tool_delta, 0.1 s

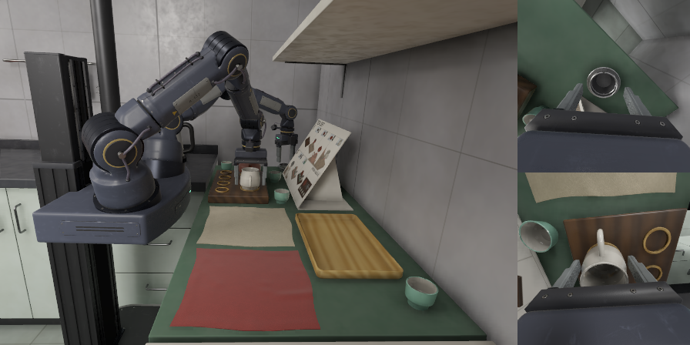R -20 328 1029, 0 100 0, -100 0 -4, 88. L 143 325 1406, 0 100 -1, 78 1 62, 76. Base. Camera 386, 1 27 96, 100 -4 0

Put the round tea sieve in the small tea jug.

R500500492 L500500500 B500500500
